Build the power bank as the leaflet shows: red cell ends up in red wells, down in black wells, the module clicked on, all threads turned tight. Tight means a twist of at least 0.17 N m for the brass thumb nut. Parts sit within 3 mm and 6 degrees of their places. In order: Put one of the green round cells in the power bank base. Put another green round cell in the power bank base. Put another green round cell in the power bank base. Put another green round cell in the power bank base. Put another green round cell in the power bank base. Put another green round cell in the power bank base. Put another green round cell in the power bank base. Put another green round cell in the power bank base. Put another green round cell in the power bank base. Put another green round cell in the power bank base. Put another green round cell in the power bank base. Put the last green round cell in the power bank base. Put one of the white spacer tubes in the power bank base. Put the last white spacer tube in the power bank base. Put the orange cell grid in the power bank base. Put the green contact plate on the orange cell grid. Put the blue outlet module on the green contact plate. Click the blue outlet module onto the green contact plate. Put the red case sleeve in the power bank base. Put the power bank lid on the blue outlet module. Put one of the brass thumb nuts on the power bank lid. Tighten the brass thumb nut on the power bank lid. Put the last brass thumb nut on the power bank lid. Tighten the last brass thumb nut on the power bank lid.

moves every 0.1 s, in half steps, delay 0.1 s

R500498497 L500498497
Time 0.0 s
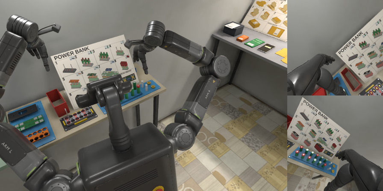C543 R493626442500600500456500590096t515488623i521606624m504606625r487607622l472604602e572617421 L390613432500600500544500410096t515512623i521394624m504394625r487393622l472396602e374606348

R501490496e494502508 L501490496e500504507
R503474492502500501500e485500516 L503472492502500501500e500506520
R503454492e481490518 L504452491e505498526
R502440491e478478516 L504438491502500501500e513488530
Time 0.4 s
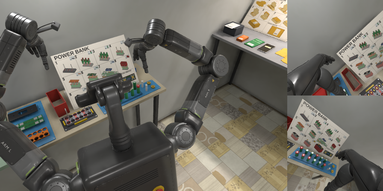C543 R494621441499600501456499590096t515488623i521606624m504606625r487607622l472604602e571616423 L390608431500600501543501410096t515512623i521394624m504394625r487393622l472396602e374606351

R500436493e476468512 L502434494e520478527
R500446497501500498500e484466505 L500446497e520474520
R499450502e487466500 L497452500e520474517
R498456503e490468500 L498458503e520476517
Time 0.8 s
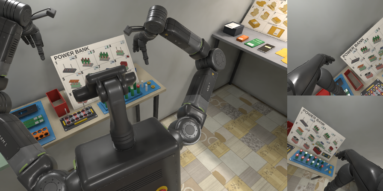C543 R494610440500600501456499590096t515488623i521606624m504606625r487607622l472604602e567609424 L390596430499600501544501410096t515512623i521394624m504394625r487393622l472396602e378601355

R496462502e490470500 L498464503e520480517
R498476503498500499500e494478501 L496478505498500499500e515492516
R498490503e492496504 L496496505e510506517
Le508510516
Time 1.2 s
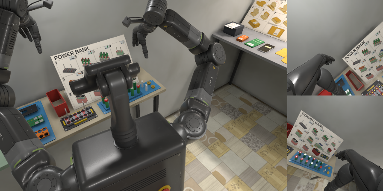C543 R494604441500600500456500590096t515488623i521606624m504606625r487607622l472604602e566605424 L390591431500600500544500410096t515512623i521394624m504394625r487393622l472396602e381599358

R497502500
hold
hold
hold
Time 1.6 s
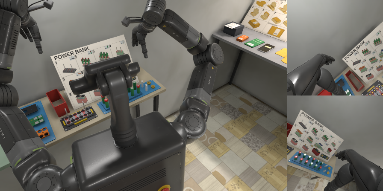C543 R493605442500600500456500590096t515488623i521606624m504606625r487607622l472604602e565606425 L390592432500600500544500410096t515512623i521394624m504394625r487393622l472396602e382600359

B500497501
R500498497 B500489503
B501478506
R509500502499500502500 B501468509
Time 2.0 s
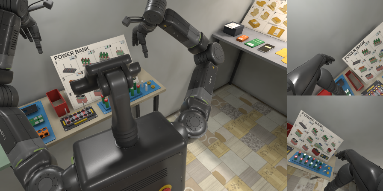C543 R495605443501600500456500590096t515488623i521606624m504606625r487607622l472604602e568606428 L391592432501600500544500410096t515512623i521394624m504394625r487393622l472396602e385600360

B501458512
B502450515
B502444516
B502440517
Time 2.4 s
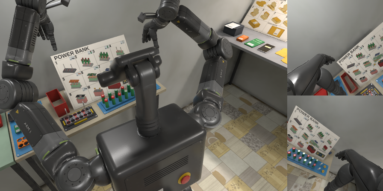C543 R509605453500600500452500588096t515488623i521606624m504606625r487607622l472604602e581606440 L406592438500600500548500412096t515512623i521394624m504394625r487393622l472396602e402600365

B502438518
B503438518
B503440517
B503444516
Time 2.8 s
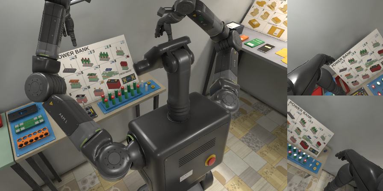C543 R525605467500600500447500585096t515488623i521606624m504606625r487607622l472604602e598606458 L423592447500600500553500415096t515512623i521394624m504394625r487393622l472396602e423600373

L498498496 B502451515
B501458513
B501466510
B501477506
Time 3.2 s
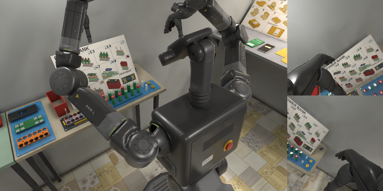C543 R536605477500600500444500583096t515488623i521606624m504606625r487607622l472604602e608606471 L435592453500600500556500417096t515512623i521394624m504394625r487393622l472396602e436600379

B500487503
hold
hold
hold
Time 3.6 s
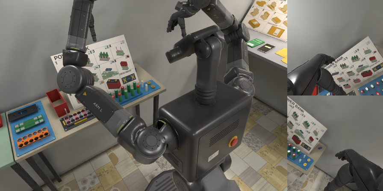C543 R537605479500600500444500583096t515488623i521606624m504606625r487607622l472604602e610606473 L436592454500600500556500417096t515512623i521394624m504394625r487393622l472396602e439600380

hold
hold
hold
hold
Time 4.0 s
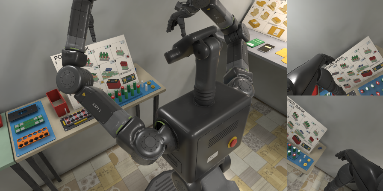C543 R538605479500600500444500583096t515488623i521606624m504606625r487607622l472604602e611606473 L437592454500600500556500417096t515512623i521394624m504394625r487393622l472396602e439600381

hold
hold
Li499500500m500507500r500502500
Li497500500m500533494r500520501l501508504
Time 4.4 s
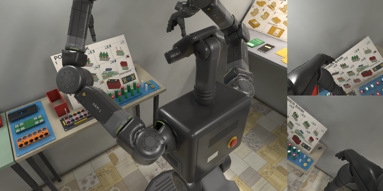C543 R538605479500600500444500583096t515488623i521606624m504606625r487607622l472604602e611606473 L436592454500600500556500417096t515512623i521394624m504395625r487394622l472396602e439600381

Li495500500m501556473r501552487l503537506
Li495500500m502551457r502563458l507561486
Lm502529460r502543447l506555457
Lr502515460l504527453
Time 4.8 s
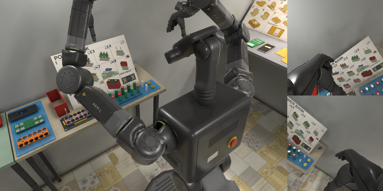C543 R538605479500600500444500583096t515488623i521606624m504606625r487607622l472604602e611606473 L437592454500600500556500417072t515512623i515395624m506455586r489459585l478457590e439600381

Lm501503491r501501486l501504471
Lm500500494r500500498l500499493
Lr500500497l501500497
Lr500500498
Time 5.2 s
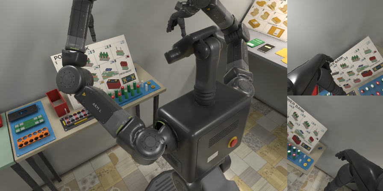C543 R538605479500600500444500583096t515488623i521606624m504606625r487607622l472604602e611606473 L436592454500600500556500417072t515512623i515395624m506456575r490460569l479461562e439600381

Lr500500498
Lr500500498
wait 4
R523498490e526498492 L503528492500502500500t500496501i500510502e479516484
R548498483e553494483 L506558485500506500500t500490502i500516502e460530463
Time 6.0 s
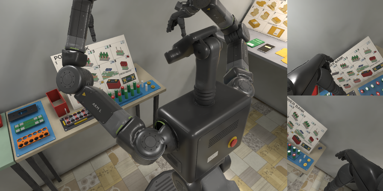C543 R538605479500600500444500583096t515488623i521606624m504606625r487607622l472604602e612606472 L437592454500600500556500417072t515512623i515395624m506456574r490460566l479461559e438601380

R570496477e576494472 L506584479500506500500t500489501i500516501e452538444
R576496475e582494464 L508588476501508498500t500487500i500511500e455540444
R580498473e584498461 L508594476501508498500t500490500i500511500e456552455
R580498473e578504459 L508594479501508498500t500489500i500512500e464560461
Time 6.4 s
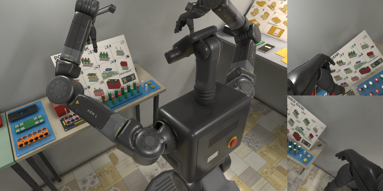C543 R551605475500600500444500583096t515488623i521606624m504606625r487607622l472604602e628605466 L438609450500600500552500415048t515498624i515413625m506456574r490460566l479461559e428609369

R570498477e562510467 L507594480500508500500t500488500i500511500e469562464
R556498482 L508594479498508499500t500489500i500512500e473560462
R531498488 L508594479498508499500t500490500i500511500
L507594478500508500500t500491500i500506500
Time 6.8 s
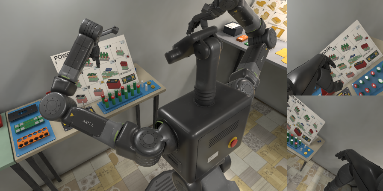C543 R564605471499600500444500583096t515488623i521606624m504606625r487607622l472604602e638607461 L440628447500600500548500412028t515485625i515428626m506456574r490460566l479461559e423621362

R501498496 L506594479500508500500t500490500i500504500
L506592479501508498500t500497499i500506499
L506588482501508498500t501482495i503521493m500500498r500499498l500499498
L506584485500506500500t500497500i499500500m500500501r500499500l500499500
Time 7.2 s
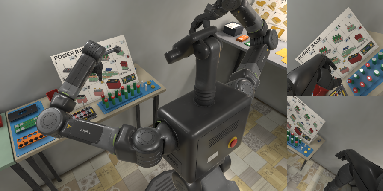C543 R565605471500600500444500583096t515488623i521606624m504606625r487607622l472604602e638607461 L441647443500600500543500410015t515476624i515436625m506456574r490460566l479461559e420632354

L504576491t501490498i501507498m500500499r500500499l500500499
L502564494t499505502i498488503m500500501r500500501l500500501
L501536496
Ll500500501
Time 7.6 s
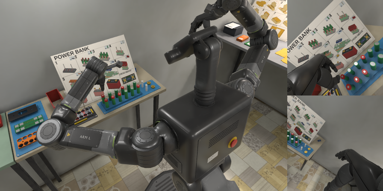C543 R565605471500600500444500583096t515488623i521606624m504606625r487607622l472604602e638607461 L442661441500600500541500409006t516469623i516439624m506456574r490460565l479461559e420639351

L501498498
hold
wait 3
R501496496 L500496497
hold
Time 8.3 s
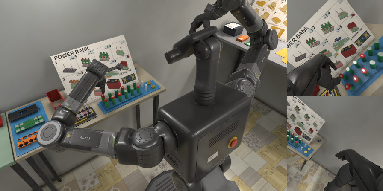C543 R565605471500600500444500583096t515488623i521606624m504606625r487607622l472604602e638607461 L442662441500600500541500409012t515473624i515434625m506456574r490460566l479461559e420639351

hold
hold
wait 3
L499518494
L498540493
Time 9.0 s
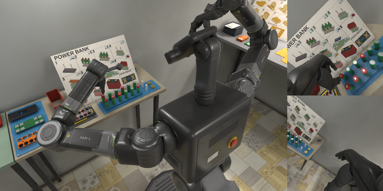C543 R565605470500600500444500583096t515488623i521606624m504606625r487607622l472604602e638607461 L442662441500600500541500409012t515473624i515434625m506456574r490460566l479461559e420639350

L498552493
L498546496
L500528497
hold
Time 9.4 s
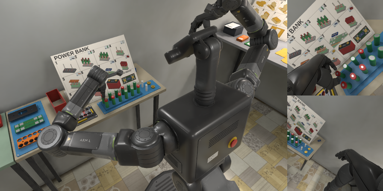C543 R565605470500600500444500583096t515488623i521606624m504606625r487607622l472604602e638607461 L441672441500600500541500409012t515473624i515434625m506456574r490460566l479461559e420644348

hold
L501498498
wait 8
L498498499t500495500i500504500
hold
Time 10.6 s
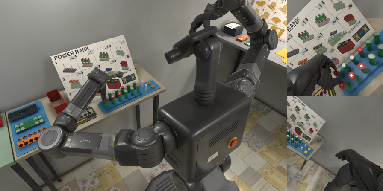C543 R565605470500600500444500583096t515488623i521606624m504606625r487607622l472604602e638607461 L441672441500600500541500409012t515472624i515434625m506456574r490460566l479461559e420644348

L498498499t500495500i500504500
Lt500496500i500504500
Lt500499500i500501500
Lt501495498i501506498m500500499r500500499l500500499
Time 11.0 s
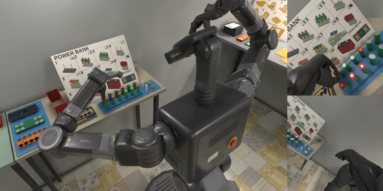C543 R565605470500600500444500583096t515488623i521606624m504606625r487607622l472604602e638607461 L441672441500600500541500409006t515468625i515438626m506456574r490460566l479461559e420644348

L501496498t501489496i502511496m500500497r500500497l501500497
L501492498t501486495i502513495
L501470498t501487496i502512496m500500497r500500497
L500444497t501487496m500500497r500500497l501500498
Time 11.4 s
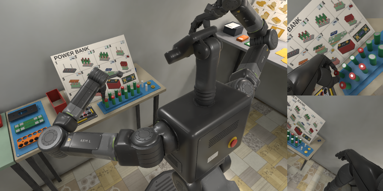C543 R565605470500600500444500583096t515488623i521606624m504606625r487607622l472604602e638607461 L441670441500600500541500409004t515467624i516439625m506456571r490460563l479461557e420643348

L500416497m500500497l500500498
L494402495m500500497r500500497l500500498
L468412479m500500497r500500497l500500498
L438434459
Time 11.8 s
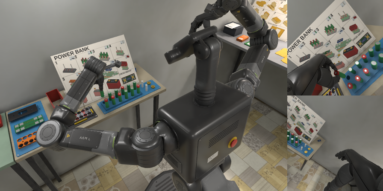C543 R565605471500600500444500583096t515488623i521606624m504606625r487607622l472604602e638607461 L439653440500600500541500409005t515467624i516439625m506456567r490460560l479461554e419636350

L413464442m500500497r500499497l500499498
L402484434
L400494430m500500497e496496412
L401494428m500499498r499499499l500499499e500492417
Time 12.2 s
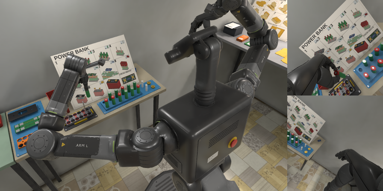C543 R565605470500600500444500583096t515488623i521606624m504606625r487607622l472604602e638607461 L421649428500600500541500409005t515467624i516439625m507456564r491459557l479460552e418634335

L401494428
R501498498 L405498431
L418512443t502487496r500498499l500499499
L436530455
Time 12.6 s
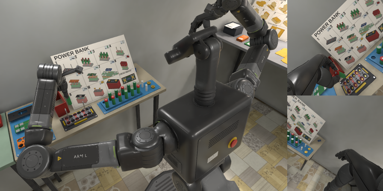C543 R565605470500600500444500583096t515488623i521606624m504606625r487607622l472604602e638607461 L402649415500600500541500409005t515467624i516439625m507455563r490458556l478459551e419634322

L466554475
L487570488
L501574498
L503564500
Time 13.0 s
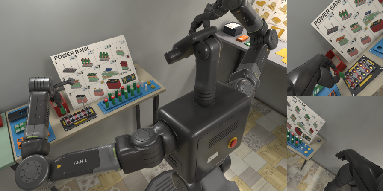C543 R565604470500600500444500583096t515488623i521606624m504606625r487607622l472604602e638607461 L397662412500600500541500409005t515467624i516439625m507455563r490457556l478458551e420637316

L503540500
hold
hold
hold
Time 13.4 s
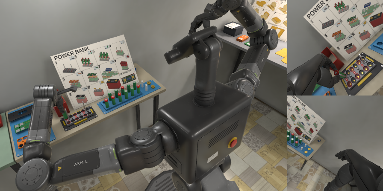C543 R565604470500600500444500583096t515488623i521606624m504606625r487607622l472604602e638607461 L397667412500600500541500409005t515467624i516439625m507455563r490457556l478458551e420638314

hold
hold
L503496500
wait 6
L500498500
L500502500
L500504500
L500508500
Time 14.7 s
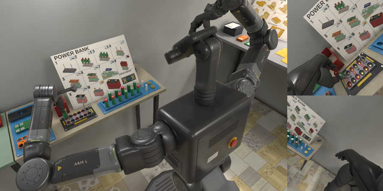C543 R565605470500600500444500583096t515488623i521606624m504606625r487607622l472604602e638607461 L397668412500600500541500409005t515467624i516439625m507455563r490457556l478458551e420638315

L500510500
L501510498
L501508498
L501506498
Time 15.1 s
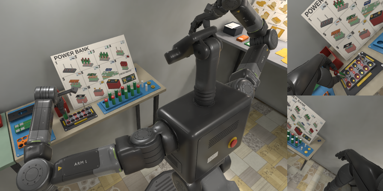C543 R565605470500600500444500583096t515488623i521606624m504606625r487607622l472604602e638607461 L397670412500600500541500409005t515467624i516439625m507455563r490457556l478458551e420639314

hold
L503500500
hold
hold
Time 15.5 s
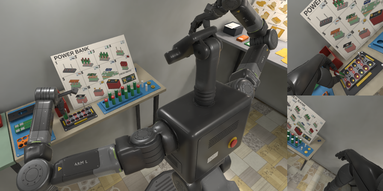C543 R565604470500600500444500583096t515488623i521606624m504606625r487607622l472604602e638607461 L397671412500600500541500409005t515467624i516439625m507455563r490457556l478458551e421639314

L501498498
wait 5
L500500497t501493498i501506498
Lt499500500i500501500
Lt500501500i500499500
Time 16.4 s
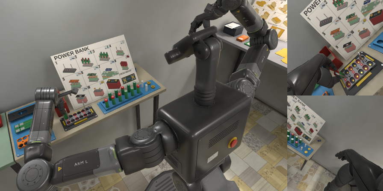C543 R565605470500600500444500583096t515488623i521606624m504606625r487607622l472604602e638607461 L397671412500600500541500409005t515467624i516439625m507455563r490457556l478458551e421639314

L503496500t500502500i500499500
L501482498
L500460500
L500436500e496482512
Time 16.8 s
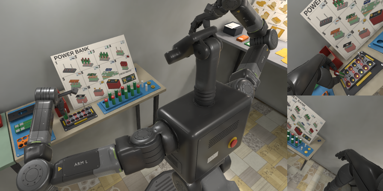C543 R565605470500600500444500583096t515488623i521606624m504606625r487607622l472604602e638607461 L397670412500600500541500409008t515469624i516437625m507455563r490457556l478458551e421639314

L509426502t500502500i500498500m500500502r500501502l500501501
L541438516500498500500t500503500m500502504r500502504l500502504
L579460532500496500500i499497500m500501508r500503505l501503504
L605482544500496500500m500500505r500501506l501501505
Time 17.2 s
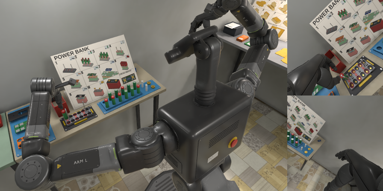C543 R565604470500600500444500583096t515488623i521606624m504606625r487607622l472604602e638606460 L402657414500600500542500409011t515471624i516435625m507456566r490458558l478460553e419636319

L611496546500496500500m500500503
L615508547500496500500m500500502r500500504l500500503e494504558
L614512545500496500500e495504566
L614520545500496500500m500500502r500500502l500500502e497508573
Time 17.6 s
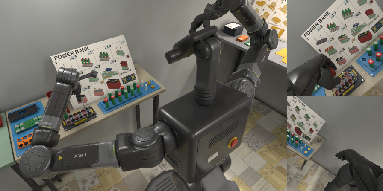C543 R565605470500600500444500583096t515488623i521606624m504606625r487607622l472604602e638606461 L423657423500600500545500410012t515472624i515434625m507456571r490459564l478461557e418637330

L608528543500496500500m500500502r500500502
L592538537500496500500m499500502
L574546528m499500502l501500501
L542552514500498497500
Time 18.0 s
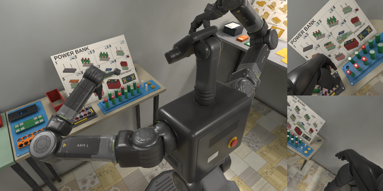C543 R565605471500600500444500583096t515488623i521606624m504606625r487607622l472604602e638606461 L443664431500600500547500412012t515472624i515434625m506457573r490459566l478460559e419641344

L515550504
L501532498
L500512497
hold
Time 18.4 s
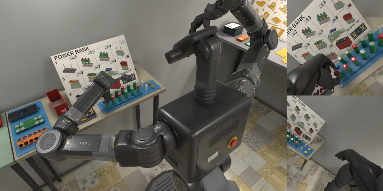C543 R565605470500600500444500583096t515488623i521606624m504606625r487607622l472604602e638607461 L447672433501600500548500412012t515472624i515434625m506457574r490459566l479461560e420644344

hold
hold
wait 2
L498496499
hold
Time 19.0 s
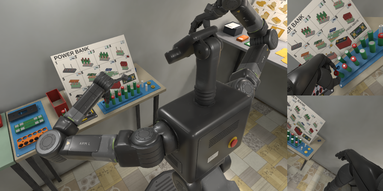C543 R565605470500600500444500583096t515488623i521606624m504606625r487607622l472604602e638607461 L447672433501600500548500412012t515472624i515434625m506457574r490459566l479461560e420644344

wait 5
Lt500497500i500504500
hold
hold
Lt500497500i501504500
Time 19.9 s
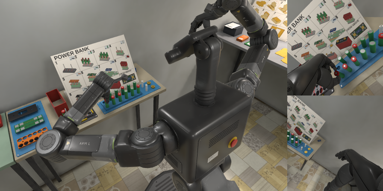C543 R565605470500600500444500583096t515488623i521606624m504606625r487607622l472604602e638607461 L447672433501600500548500412008t515470624i515436625m506457574r490459566l479461560e419644344

Li501504500m500500501
Lt500497500
Lt500498499i500503499r500500499
Lt501492498i501508497m500500498r500500497l500500498
Lt501487496i501512495m500500497
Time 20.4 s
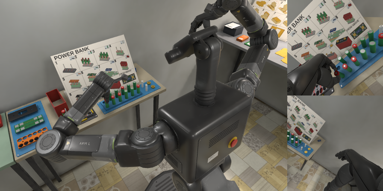C543 R565605470500600500444500583096t515488623i521606624m504606625r487607622l472604602e638607461 L447672433501600500548500412006t515469624i516439625m506457574r490459566l479461560e420644344

Lm500500497r500500497l501500497
Lt501487496i502512496m500500497r500500497
Lt501487496m500500497r500500497l501500498
Lm500500497r500500497l500500498
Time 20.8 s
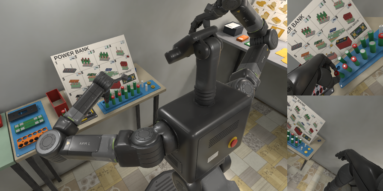C543 R565605470500600500444500583096t515488623i521606624m504606625r487607622l472604602e638607461 L447672433501600500548500412005t515468624i516440625m506456571r490460562l479460556e420644344

Lm500500497r500500497l500500498
hold
L501496498m500500497r500499497l500499498
L501482498
